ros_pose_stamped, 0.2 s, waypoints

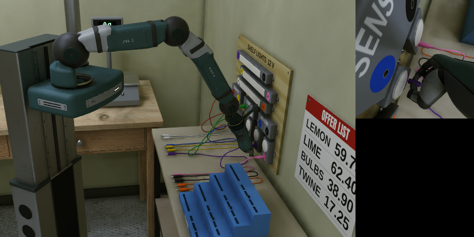R 564 451 88, 10 78 -62, 38 -60 -70, 0, tips 17 36 107, 18 56 109, 7 45 63. Base. Camera 879 -1003 854, -37 84 -41, 91 41 2
pose: {position: {x: 0.5644, y: 0.4513, z: 0.0880}, orientation: {x: -0.886, y: -0.153, z: -0.131, w: 0.418}}
gripper: {position: 0.0000}
thumb: {thumb_x: 0.0167, thumb_y: 0.0363, thumb_z: 0.1065}
index: {index_x: 0.0184, index_y: 0.0564, index_z: 0.1086}
middle: {middle_x: 0.0067, middle_y: 0.0448, middle_z: 0.0627}
base: {forward: 0.0000, left: 0.0000, turn_left: 0.000}

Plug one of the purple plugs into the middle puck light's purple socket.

pose: {position: {x: 0.5663, y: 0.4513, z: 0.0892}, orientation: {x: -0.885, y: -0.152, z: -0.134, w: 0.418}}
thumb: {thumb_x: 0.0211, thumb_y: 0.0589, thumb_z: 0.0899}
index: {index_x: 0.0236, index_y: 0.0344, index_z: 0.0915}
middle: {middle_x: 0.0066, middle_y: 0.0444, middle_z: 0.0630}
base: {forward: 0.0001, left: 0.0000, turn_left: 0.000}
